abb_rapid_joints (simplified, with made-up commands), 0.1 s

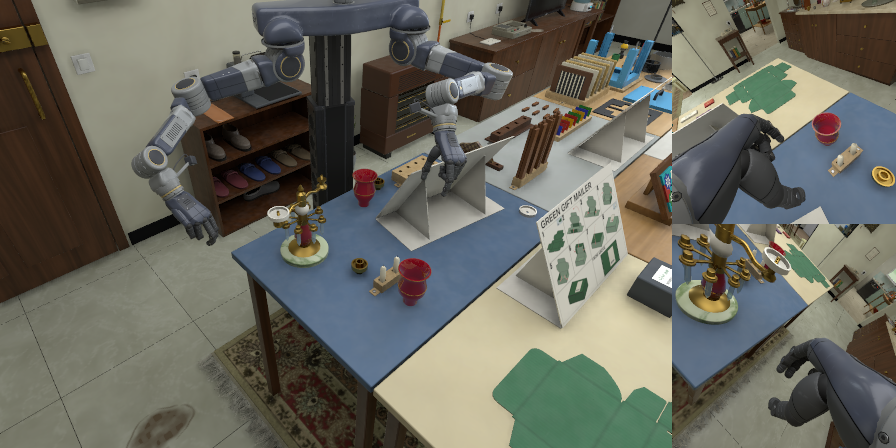R joints 83 77 -93 51 119 -70 -80, 438 -554 151, 0 2 -100, 77 64 1, 36, tips 15 21 124, 23 72 126, 6 72 125, -10 40 66, -22 39 59. L joints 34 79 -82 94 51 -70 76, 572 59 275, 4 -31 -95, -99 -15 0, 49, tips 15 -3 124, 15 -90 125, 6 -44 74, -10 -40 66, -22 -40 59. Torso joints 646. Base. Camera 1410 -500 917, -74 25 -63, 32 95 0
T_ROB_R: MoveAbsJ [82.6,77.3,-92.9,51.4,118.9,-70.4,-79.6], v10, fine, tool0;
T_ROB_R: g_MoveTo 36.2;
T_ROB_R: Set_thumb [15.0,21.0,124.1];
T_ROB_R: Set_index [23.5,71.9,125.7];
T_ROB_R: Set_middle [6.3,72.4,125.1];
T_ROB_R: Set_ring [-9.8,40.2,65.9];
T_ROB_R: Set_little [-21.6,38.8,59.4];
T_ROB_L: MoveAbsJ [33.8,79.4,-81.8,93.8,51.1,-69.8,76.3], v10, fine, tool0;
T_ROB_L: g_MoveTo 48.7;
T_ROB_L: Set_thumb [15.2,-3.2,124.2];
T_ROB_L: Set_index [15.1,-90.2,125.4];
T_ROB_L: Set_middle [6.0,-43.6,74.2];
T_ROB_L: Set_ring [-9.8,-40.0,66.3];
T_ROB_L: Set_little [-21.6,-39.5,59.1];
Set_torso [646.4];
Set_base [0.0,0.0,0.0];

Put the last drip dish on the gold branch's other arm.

T_ROB_R: g_MoveTo 36.3;
T_ROB_R: Set_thumb [15.0,21.2,124.9];
T_ROB_R: Set_middle [6.3,72.4,125.0];
T_ROB_R: Set_little [-21.4,38.8,59.5];
T_ROB_L: MoveAbsJ [41.7,79.3,-81.8,95.6,53.4,-68.8,71.9], v400, fine, tool0;
T_ROB_L: g_MoveTo 48.9;
T_ROB_L: Set_thumb [15.3,-3.3,124.2];
T_ROB_L: Set_index [15.2,-90.4,125.3];
T_ROB_L: Set_middle [6.0,-43.6,74.3];
T_ROB_L: Set_ring [-9.8,-40.1,65.5];
T_ROB_L: Set_little [-21.7,-39.7,58.6];
